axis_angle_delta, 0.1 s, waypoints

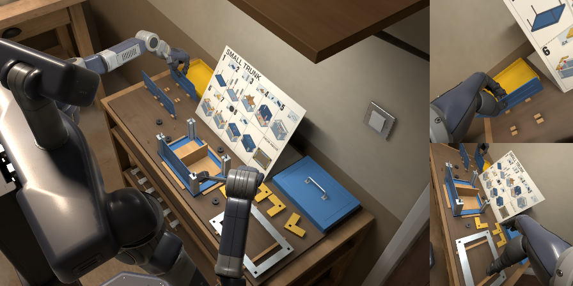R 422 -147 217, 0 0 -100, 77 64 0, 96, tips 15 -12 123, 21 106 124, 4 106 125, -13 107 122, -28 104 102. L 635 497 115, 5 0 -100, -100 1 -5, 0, tips 15 -38 124, 23 -51 126, 6 -51 125, -10 -40 63, -21 -39 56. Base. Camera -33 -646 1222, 38 53 -76, 81 -59 0

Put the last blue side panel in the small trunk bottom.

right position: 0.0 0.0 0.0; rotation: -0.10 -0.99 -0.08 0.4; thumb: 0.0 0.0 0.0; ring: 0.0 0.0 0.0
left position: 0.0 0.0 2.1; rotation: -0.97 -0.24 -0.03 0.7; gripper: 0.0; thumb: 0.1 -1.0 -0.3; index: -0.1 0.6 -0.2; middle: 0.0 0.4 -0.2; ring: 0.0 0.0 -0.4; little: 0.1 -0.1 -0.2
base: 0.0 0.0 0.0
